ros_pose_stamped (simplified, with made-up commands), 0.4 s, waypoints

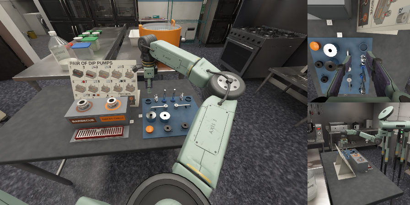R 735 213 946, -1 1 -100, 92 39 0, 40. Base. Camera 235 25 1335, 69 22 -69, 30 -95 0
pose: {position: {x: 0.7345, y: 0.2131, z: 0.9459}, orientation: {x: -0.553, y: -0.833, z: 0.000, w: 0.004}}
gripper: {position: 0.0403}
base: {forward: 0.0000, left: 0.0000, turn_left: 0.000}

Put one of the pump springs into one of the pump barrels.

pose: {position: {x: 0.7728, y: 0.1794, z: 0.9052}, orientation: {x: -0.553, y: -0.833, z: -0.001, w: -0.001}}
